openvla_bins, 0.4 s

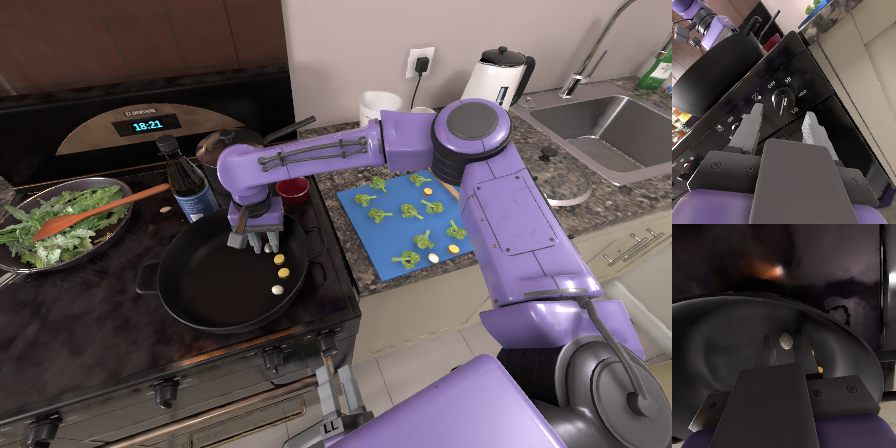R -151 45 624, 0 65 76, 100 -5 5, 27. L -1 284 542, -28 -73 62, 62 36 70, 56. Base. Head -26 50. Camera 1445, 0 -64 -77

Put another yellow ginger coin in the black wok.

130 120 119 128 128 128 74 128 128 128 128 128 128 152 128 128 128 128 128
